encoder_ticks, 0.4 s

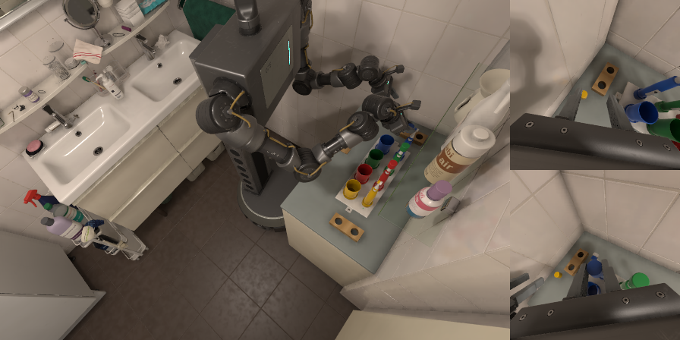R joints 35 -11 -42 92 -22 -79 40, 585 135 243, 62 38 -69, 52 -86 0, 25. L joints 0 6 -1 125 14 -83 -4, 509 318 161, 67 10 -74, 14 -99 0, 46. Torso joints 883. Base. Camera 470 -590 1093, -34 34 -88, 87 47 -16
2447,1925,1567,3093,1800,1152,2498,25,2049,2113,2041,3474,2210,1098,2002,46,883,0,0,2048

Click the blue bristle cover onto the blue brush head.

2514,1910,1522,3013,1862,1159,2536,15,2035,2135,2014,3349,2250,1214,2053,46,883,0,0,2048
